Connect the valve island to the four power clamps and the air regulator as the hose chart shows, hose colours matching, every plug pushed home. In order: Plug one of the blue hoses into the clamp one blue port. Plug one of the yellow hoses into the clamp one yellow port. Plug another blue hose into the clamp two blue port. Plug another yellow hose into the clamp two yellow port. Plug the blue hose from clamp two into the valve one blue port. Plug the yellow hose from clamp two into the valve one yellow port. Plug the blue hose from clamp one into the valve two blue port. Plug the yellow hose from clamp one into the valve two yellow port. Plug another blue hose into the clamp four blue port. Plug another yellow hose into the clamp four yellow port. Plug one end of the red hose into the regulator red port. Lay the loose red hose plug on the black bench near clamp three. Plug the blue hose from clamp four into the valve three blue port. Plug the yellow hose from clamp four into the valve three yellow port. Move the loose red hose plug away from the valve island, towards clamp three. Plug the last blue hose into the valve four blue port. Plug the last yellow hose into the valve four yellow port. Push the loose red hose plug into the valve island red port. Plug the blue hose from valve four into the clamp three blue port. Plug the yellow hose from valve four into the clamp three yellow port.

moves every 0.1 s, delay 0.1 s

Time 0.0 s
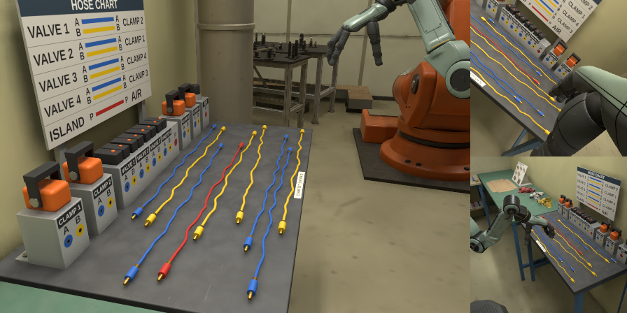C523 R592546536500600500401500510115t519487648i527625649m505626650r484626645e652549486

hold
Rm500498500
Ri497500500m500477498r500488501
Ri495500500m501448482r500451492
Ri493500499m502435455r502430465
Rm502453450r503440438
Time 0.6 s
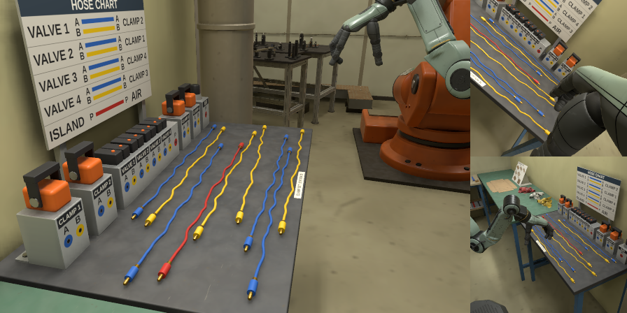C523 R592546536500600500401500510092t519487648i522623649m506573631r483577636e652549486

Rm502479464r504472444
Rm501495485r501494469
Rm501498492
Ri500501500m500500494
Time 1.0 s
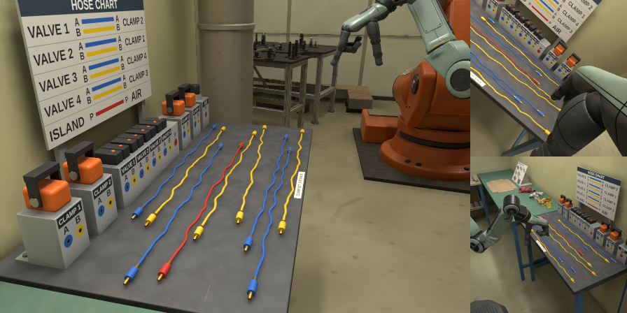C523 R592546536500600500401500510080t520487647i520621650m508552593r486548580e652549486

R500503494500499500500t500503501i500497500
R500507486500497500500t500507501i500494500
R501512477500496500500t500510501i500491500
R501516469500494500500t500511500i500490500
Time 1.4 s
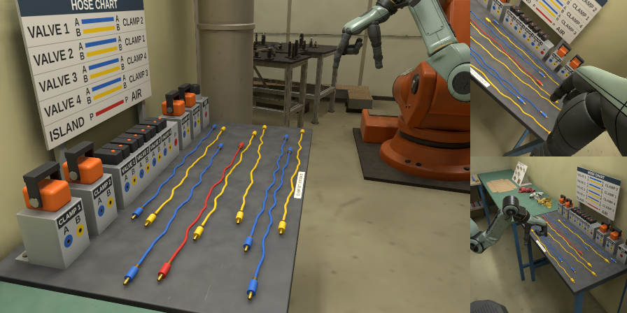C523 R592550529500600500400500505068t520496649i520613650m508553590r486548580e653552481

R500520462500493500500t500510500i500490500
R501524457500492500500t500510500i500489498
R501526454500491500500t500510500i500489492
R501526453499490500500t500510496i501490487
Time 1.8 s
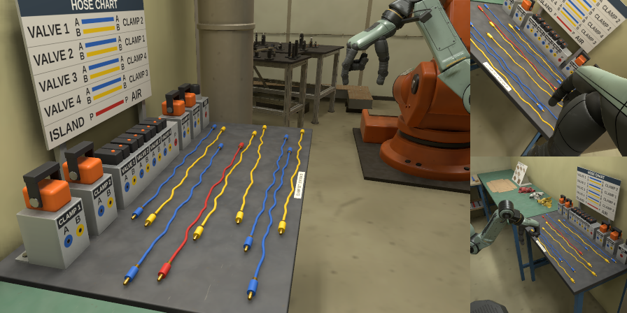C523 R592560509500600501400500492048t520508649i520597645m508553590r486548580e658560466

R501526452499490500500t501511488i502491483
R501526452499491500500t501510484i502491488
R501526452499491500500t501508484i501491494
R501526452499490500500t501508491i501490499
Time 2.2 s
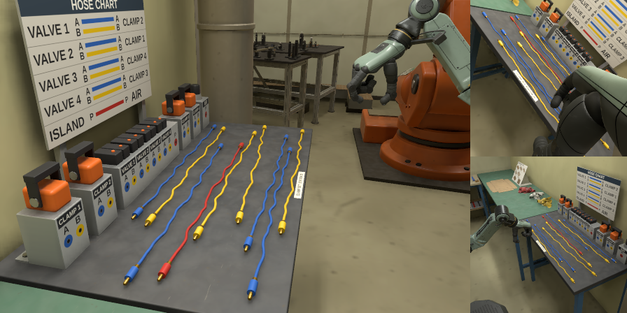C523 R593572488500600501403500477029t521521631i522585631m508553590r486548580e667565450

R501526454499491500500t501509496i501495500
R501525456500492500500t501510499i501495500
R501521461500492501500i500497500
R501517468499493501500t500505500
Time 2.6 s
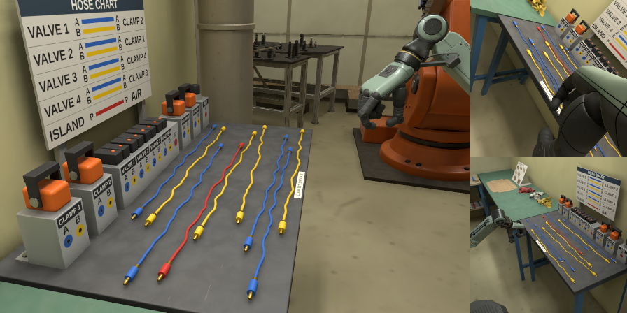C523 R593582469500600501406500465015t522532629i523579631m508552590r486548580e677567438

R501514476499495500500t500501500
R500510483499497500500t500501500
R500506490t500498499i500499499
R500502496t500503498i501495498m500500498r500500498
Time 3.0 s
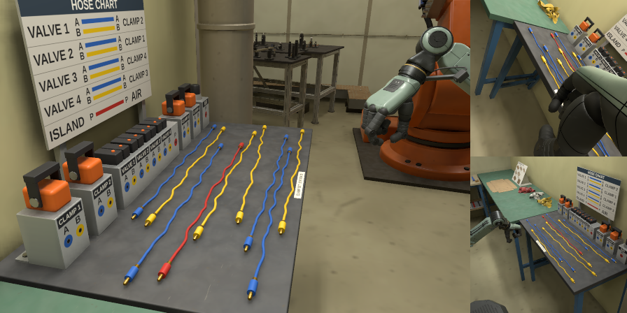C523 R593586462500600500408500462014t522533629i523578630m508552590r486548580e682567434

Rt500501500i500499500m501500500r500500499
R500499500500499500500t500503499i500498499m500500499
Rt500500501i500502501m500500501r500500501
hold
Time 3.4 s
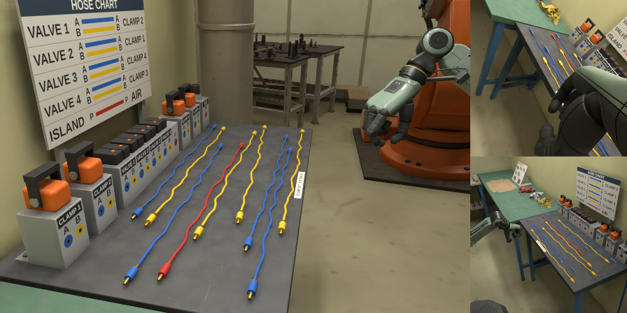C523 R593586462500600500408500461011t522535628i524577630m508552589r486548580e682567434

R500498500
R500491500e501491499
R500483500e501482499
R500477500e500479500
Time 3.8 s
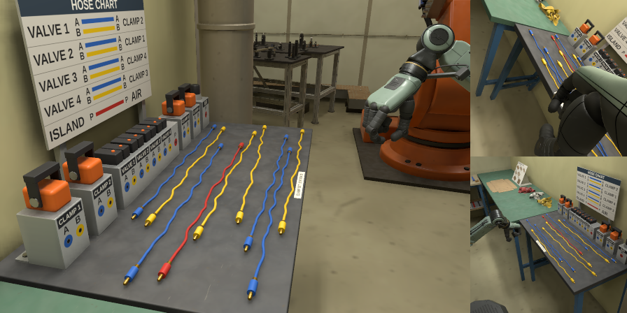C523 R593581462500600500408500461012t522534629i524578630m508552589r486548580e682563434

R500475500e498480501
R500477500e499480501
R500479500e500480500
R500480500e500480500
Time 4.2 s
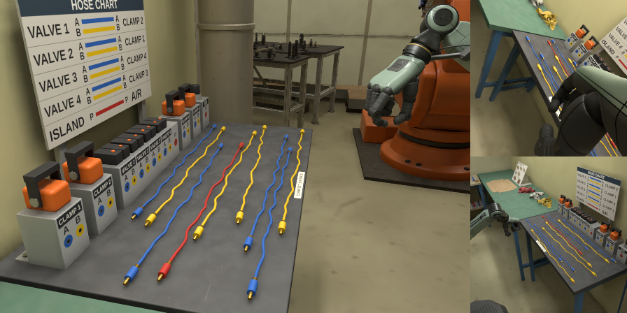C523 R593571462500600500408500461012t522534629i524578630m508552589r486548580e681554435

R500482500e501480499
R500488500e503481498
hold
hold
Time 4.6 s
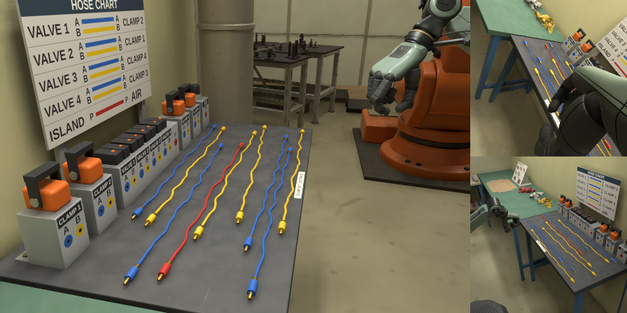C523 R593566462500600500408500461012t522534629i524578630m508552589r486548580e682546434

hold
hold
hold
R500499500 B501500500
B505500499
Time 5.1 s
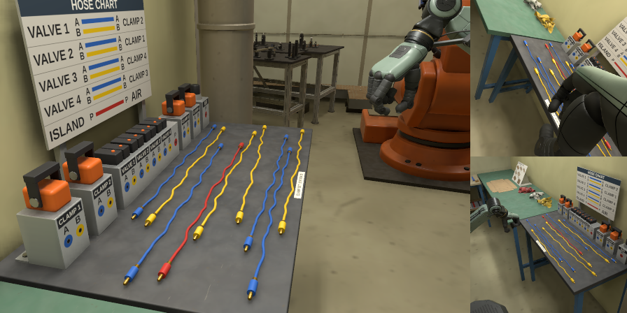C523 R593566462500600500408500461012t522534629i524578630m508552589r486548580e682547434

B511500498
B519500498
B526500497
B532500495
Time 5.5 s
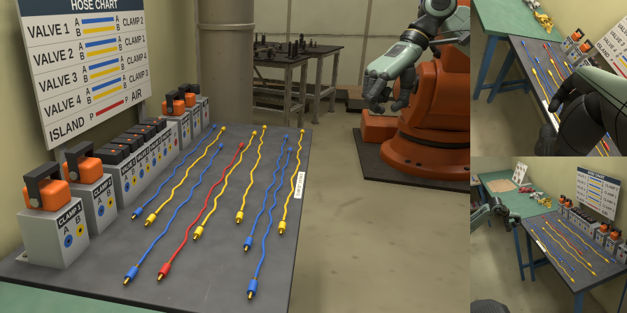C523 R586566464500600500408500461012t522534629i524578630m508552589r486548580e674547435

B538500494
B544500494
B549500493
B553500492
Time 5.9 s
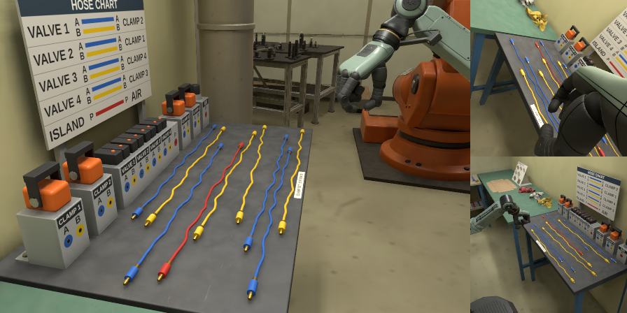C523 R567566468500600500407500463012t522534629i524578630m508552589r486548580e655547438

B556500492
B559499492
B561499491
B562500493
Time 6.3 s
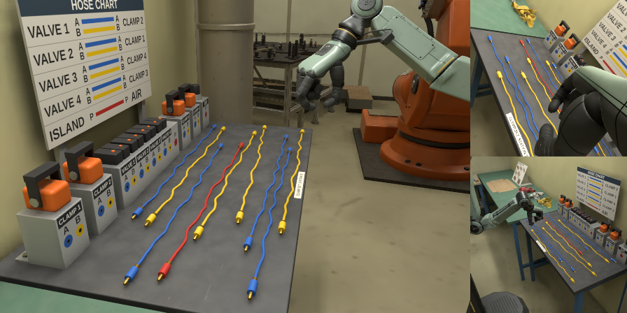C523 R542566474500600500406500466012t522534629i524578630m508552589r486548580e629547442

B563500493
B562499491
B560499491
B557500494
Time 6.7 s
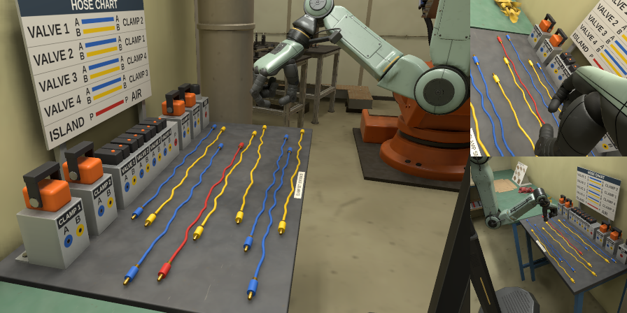C523 R515566481501600500405501468012t522534629i524578630m508552589r486548580e602547447

B554500494
B550500492
B546500493
B540500494
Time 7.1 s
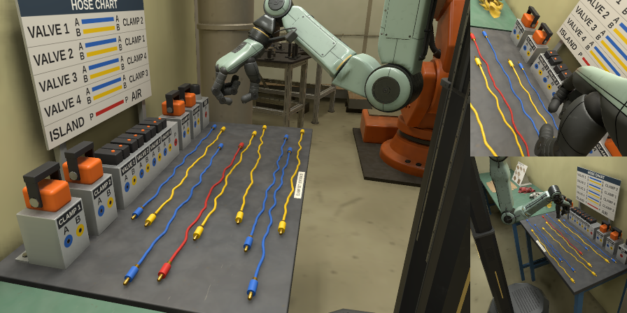C523 R496566487500600500405501470012t522534629i524578630m508552589r486548580e579547451

B534500495
B528500496
B522500497
B514500498
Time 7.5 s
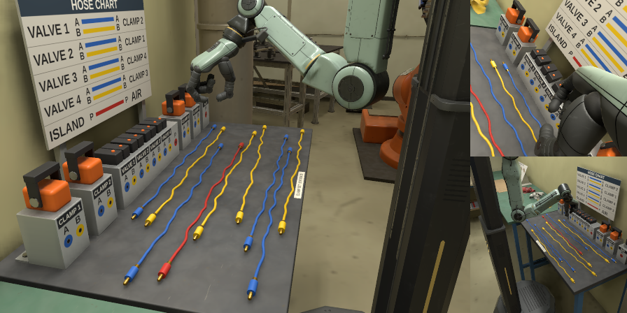C523 R481566491501600500404501471012t522534629i524578630m508552589r486548580e567547454

B507500499
hold
hold
hold
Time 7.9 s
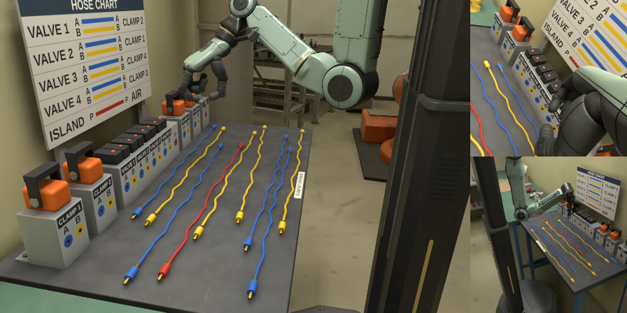C523 R480566492500600500404501471012t522534629i524578630m508552589r486548580e565547455

hold
hold
R494504492500502500500t500499500i499502500
R489507483499505500500
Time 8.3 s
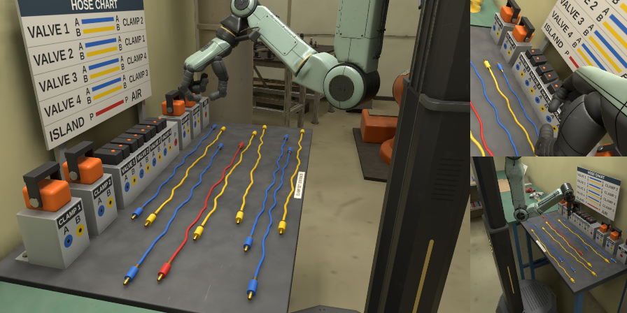C523 R479567491501600500404501472012t522534629i524578631m508552589r486548580e566547454

R485510475499507500500
R482513469499508500500t500499500
R480516464498509500500
R480517462498511501500
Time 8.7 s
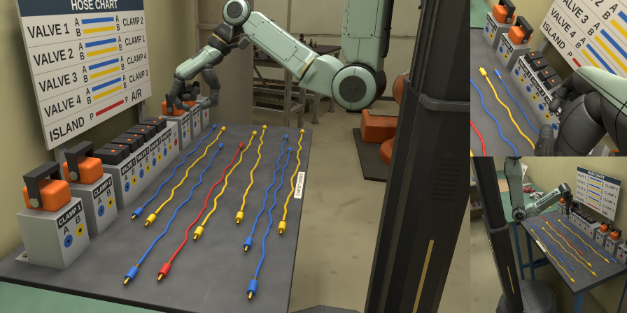C523 R472571479502600499402501482014t522533629i523580631m508552589r486548580e571547452

R481517461498511501500
R482517459498511501500
R483517459497512501500
R485517459497512502500
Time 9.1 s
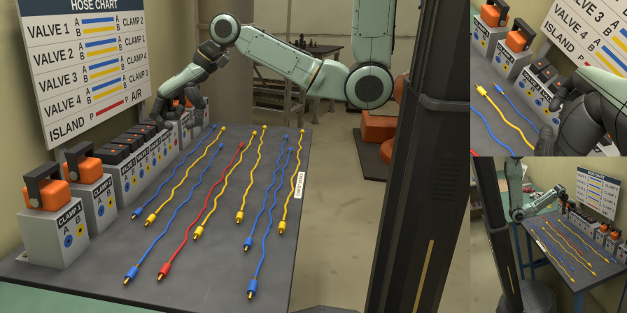C523 R463580459501600495400502502014t522533629i523580631m508552589r486548580e574546454

R487517458498512502500
R489517457498512501500
R491517457497511501500
R492517457497511502500
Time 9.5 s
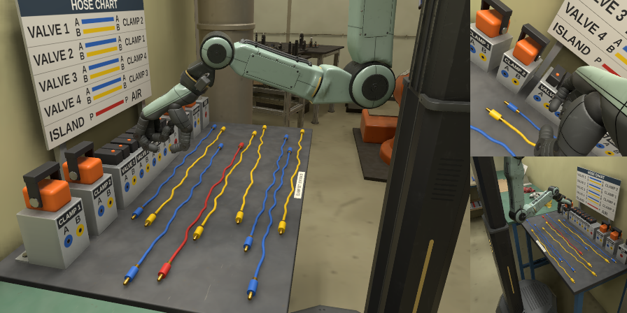C523 R458588440499600492402501520014t522533629i523580631m508552589r486548580e572546457

R494518455497512501500
R496519452497512501500
R498521450497513501500
R500522449497514501500
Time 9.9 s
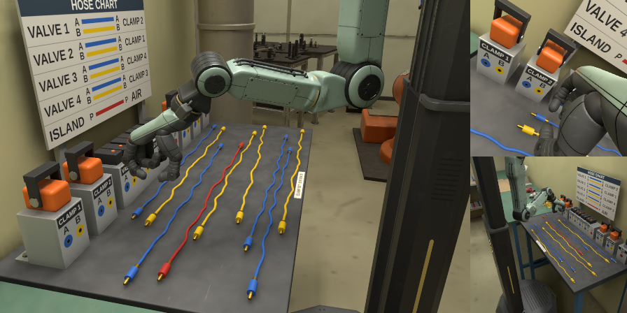C523 R456595422496599490407500536014t522533629i523580631m508552589r486548580e564547456

R502522450497515501500
R505521452497515501500
R506519458497513501500
R506516465498511501500
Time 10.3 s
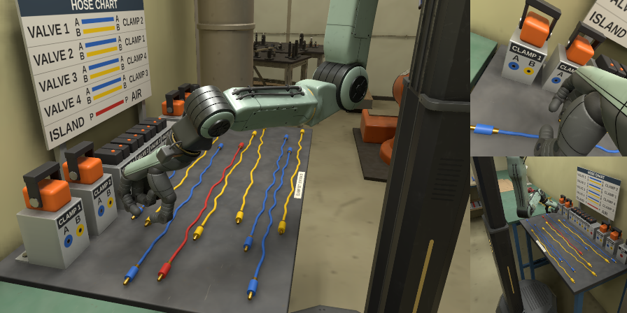C523 R457606398491599488419500558014t522533629i523580631m508552589r486548580e554546448

R506513473498509501500
R505509481498506500500
hold
R500500499
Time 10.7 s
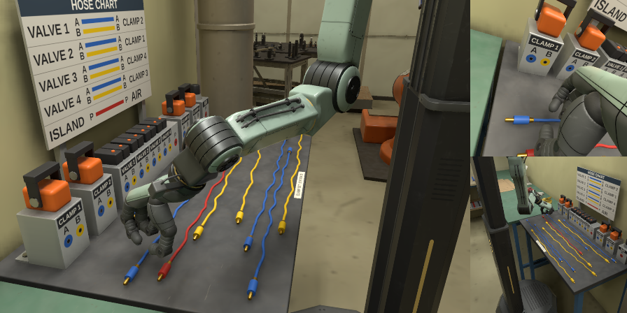C523 R459610389488598487425500566014t522533629i523580631m508552589r486548580e550545442

hold
R500500500500500500500
hold
hold
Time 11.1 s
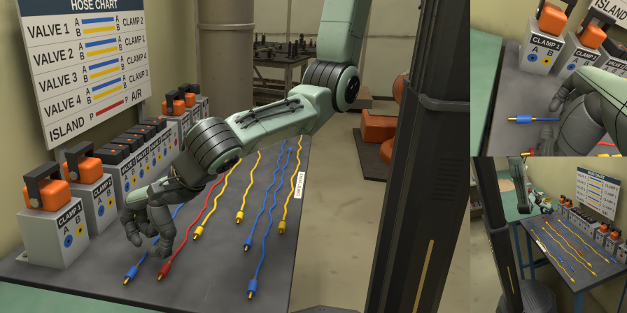C523 R459610389488598487425500566014t522533629i523580631m508552589r486548580e550545442

R496504495
R491509490500501500500
R490512488
R491513488500501500500
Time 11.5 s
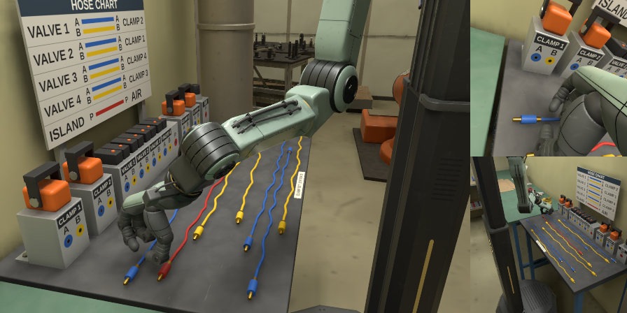C523 R456614386488598487426500567014t522533629i523580631m508552589r486548580e546544438

R493513491
R497512495
R499510499
R500508500
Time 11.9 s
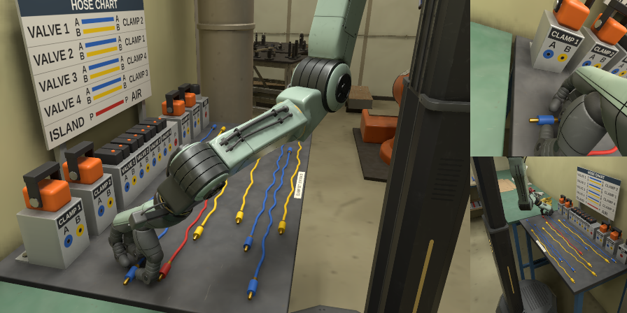C523 R454619383488599487426500567014t522533629i523580631m508552589r486548580e543542434

R500505500
hold
Rt500503501i500497501
Rt500504501i500496501
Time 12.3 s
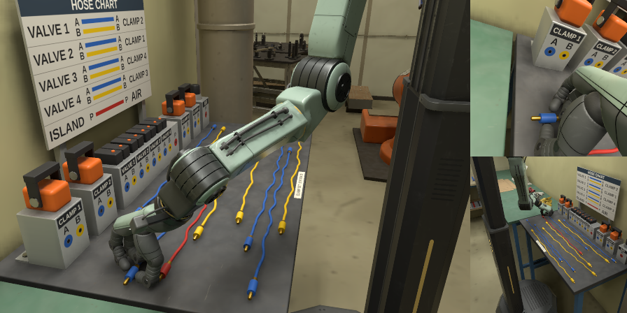C523 R454619383488598487426500567013t522533628i523580630m508552589r486548580e543542434

Ri500496501
Ri500495500
Rt500502500i501495500
Ri501495500
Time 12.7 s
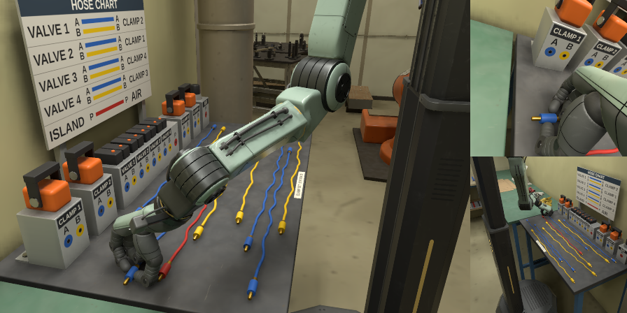C523 R454619383488598487426500567007t522537628i524573630m508552589r486548580e543542434

Rt500502501i500499501
Rt500502499i500497499r500500499
Rt502510496i502490495m500500497r500500497
Rt503518491i504482490m500500496r500500496
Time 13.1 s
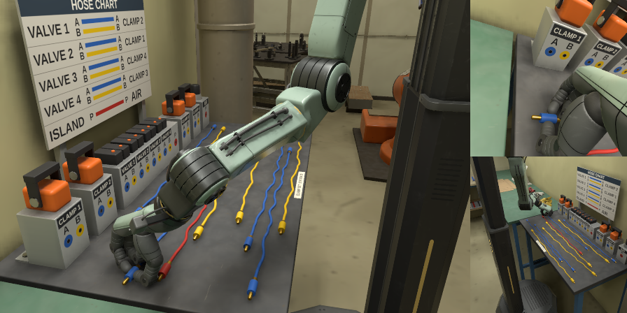C523 R454620383488598487426500567004t522539627i524571630m508552589r486548579e543542434

Rt503519491i504482490
Rt503520490i504482490m500500496r500500497
Rm500500496r500500497
Rt502521490m500500496r500500497
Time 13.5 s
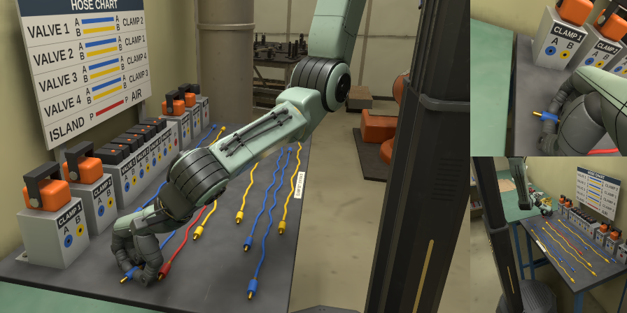C523 R454620383488598487426500567000t523541626i525568628m508552584r486549575e543542434

R500503501m500500496r500501497
R500498501m500500496r500501497
R499488501
R496478501498505499500t503518490i504482490m500501497r500501497
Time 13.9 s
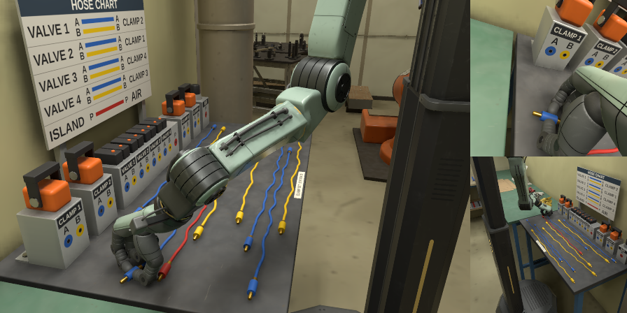C523 R454618383488598487426500567000t522542627i525569629m508553578r486549571e543543434

R493473503495512498500t502514493i503486492m500501497r500501497
R491475504493516498500t501510496i502489495m500501497r500501497
R489480504492517498500t501511495m500501498r500501498
R490486503491519498500t502514493i502486492r500502499
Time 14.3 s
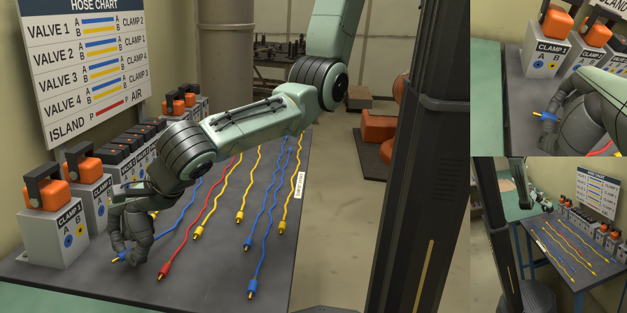C523 R450607384487597480443510581001t522541628i525569630m508554575r486551567e540541433

R492492502490522500500i503487492
R494497502489524501500i502486492
R494501503489524501500t503516492i501484491m500500501
R492501503490524502500t503518490i502482489
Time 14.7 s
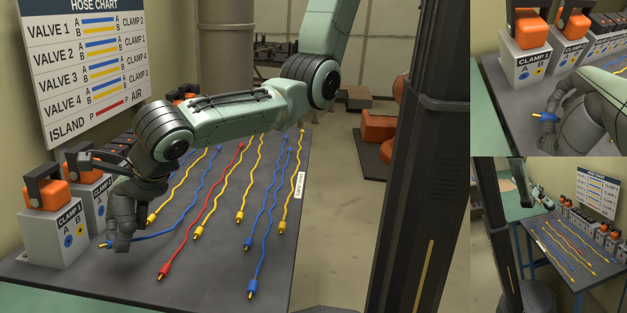C523 R447605385479593471470522593001t522542627i524568630m508554575r486552567e536540431

R491502503490524503500t503521489i504481488r500499500
R490504503490523504500
R489505503490523505500t503522488i504479488
R492504502493517504500
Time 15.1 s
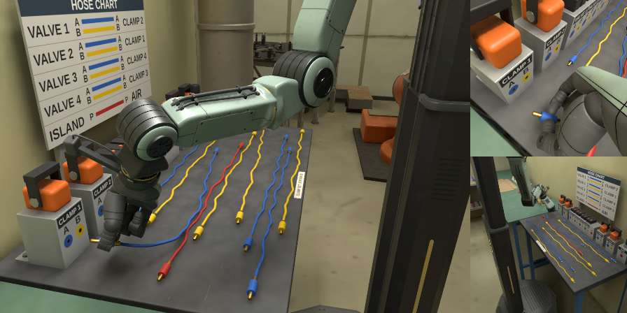C523 R442606386462586467503537593000t523542627i525568630m508554576r486552567e532538430

R497502502497508502500
Rt503521489i503480488
Rt503517492i503484491m500500499r500501499
Rt502513494i502488493m500501498r500501498
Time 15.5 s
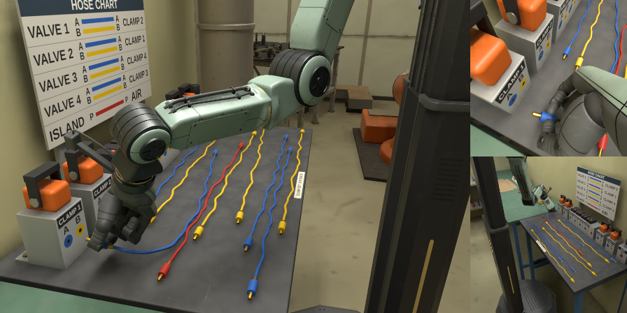C523 R440607386456584468513541590000t522542628i525568630m508554576r486552567e532538430

Rt502510495i502490495m500500499r500501499
R498500500499501498500
R494501501498503493500r500500501
R490502502497505489500
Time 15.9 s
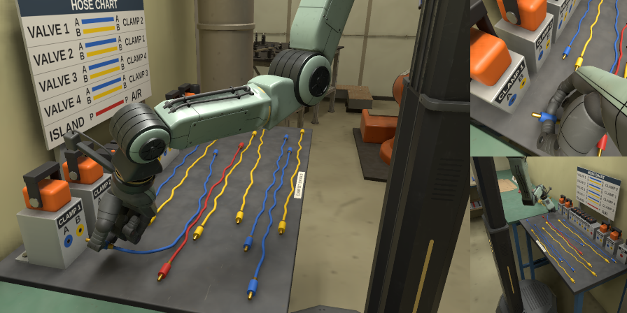C523 R440607387457584468515542590001t523541628i525568631m508554574r486553566e529537429

R489503503496505488500t502513494i501488493m500500501
R489503503496505488500t502515493i502486492r500499501
R490502503497506488500t503518491i504484490
R492500502498505490500t503520490i504482489
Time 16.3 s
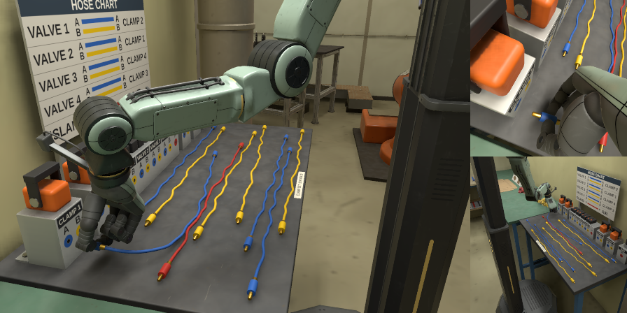C523 R435609388470589466530543585001t523541628i524568631m508554575r486552567e516530425

R496500501499502495500t503522488i504480487
R499500501499500498500
Rt503518491i504483490m500500499r500501499
Rt503513493i502487492m500500498r500501498
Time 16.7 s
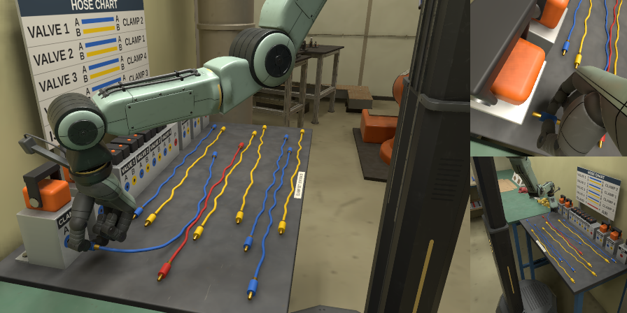C523 R434609388476590465536542583000t522542628i525568631m508554575r486552567e513528425

Rt502510496i502490495
R500500500m500500501r499500500
Rm500500501r500500501
R500500501
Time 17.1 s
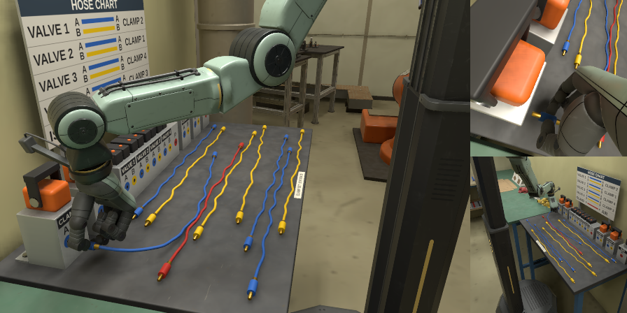C523 R434609388476590465535542583001t523541629i525568631m508554575r486552566e513528425

hold
hold
hold
hold
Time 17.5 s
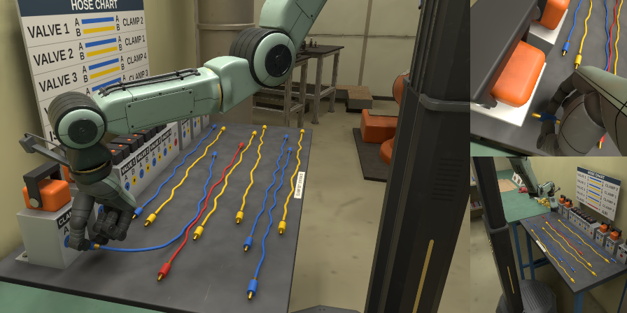C523 R434609388476590465535542583001t523541629i525568631m508554575r486552567e513528425

hold
R499498500500504499500
R498497501499506497500
R498498501499504498500
hold
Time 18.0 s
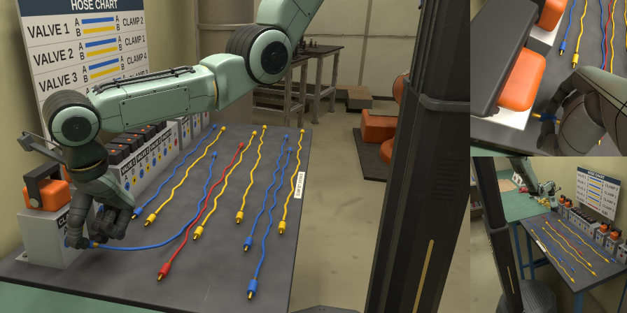C523 R433608389476591465541542581001t523541629i525568631m508554575r486552567e511526424

hold
hold
hold
hold
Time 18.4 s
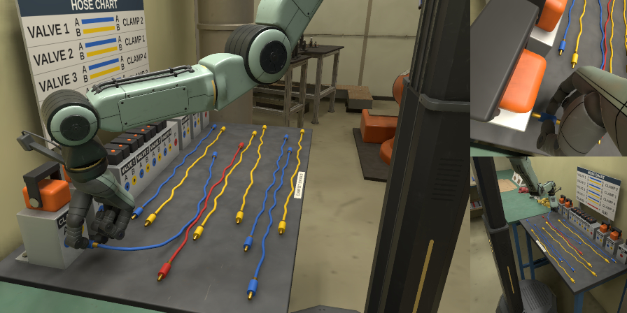C523 R433608389476591465541542581001t523541629i525568631m508554575r486552567e511526424

R497500500
R495500501
R495500501
R495500502
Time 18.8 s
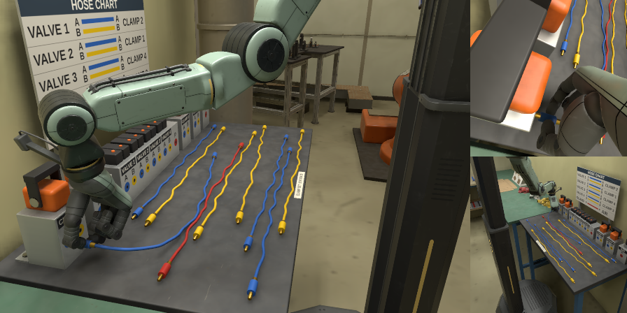C523 R431608389476591465541542581001t522541629i525568631m508554575r486552567e509525424

R495500502
R496500501
R496500501t503511495m500500501r500499501
R496500501
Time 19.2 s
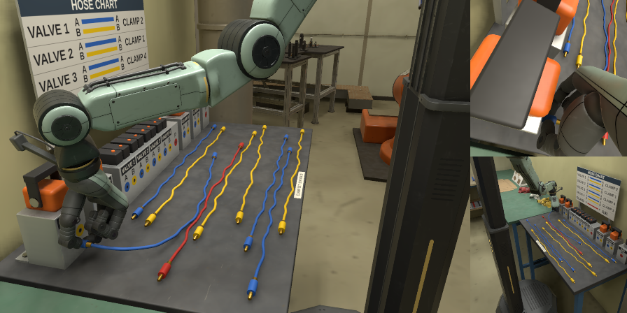C523 R430608389476591465541542581001t522541629i525568631m508554575r486552567e507524424

Rt503512494i501489493
Rt504514493i502486492
R498500501t504517492i503485491
Rt504519490i504483489
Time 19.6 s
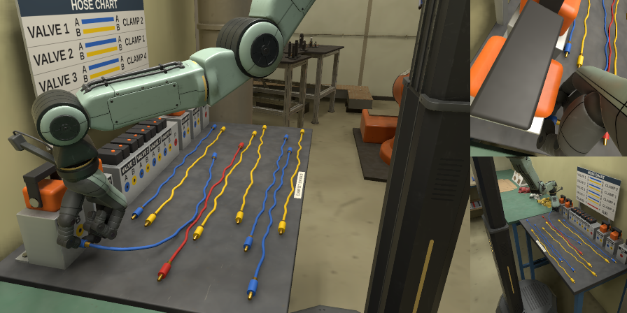C523 R429608389476591465541542581001t523541628i524568631m508554576r486552567e507523423

Rt504522488i504480487
R497499502500501499500t505523487i505479486
R494499503500502499500
R491499503500503499500
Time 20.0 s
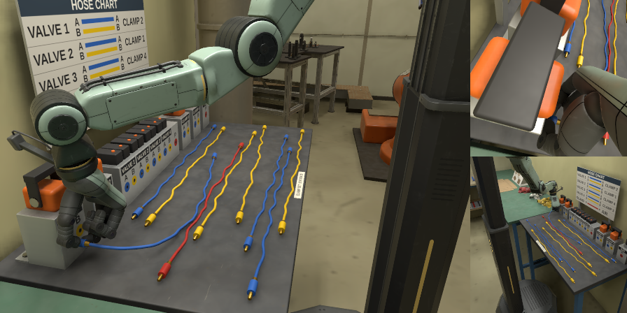C523 R428608390476591466543542580000t522542628i524568630m508554576r486552567e505522423

R489499503499503499500
R489499504
R487498504499502500500
R485498504t505522487
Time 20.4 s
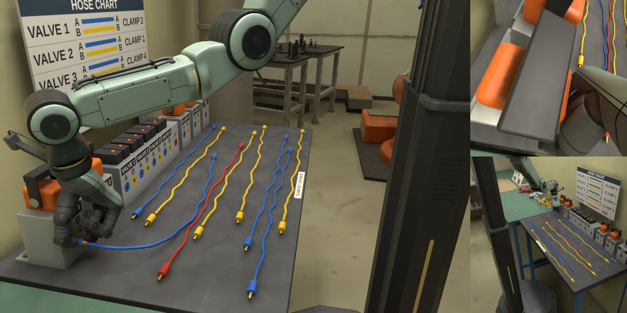C523 R426608390476591466546542578000t520542628i524568631m508554576r486552567e502519422

R484498504500502499500
R486498504
hold
hold
